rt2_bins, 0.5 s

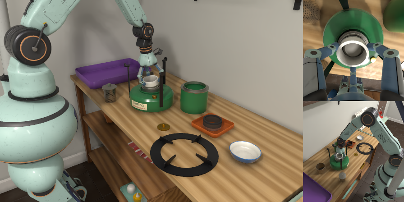R 520 78 137, 16 3 -99, -33 -94 -8, 75, tips 0 -47 146, 39 22 146, -39 22 146. Base. Camera -111 -911 593, 48 75 -44, 84 -55 -1

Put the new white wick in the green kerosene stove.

0 126 127 125 127 131 128 147 128 128 128 128 128 128 128 128 128 128 128 128
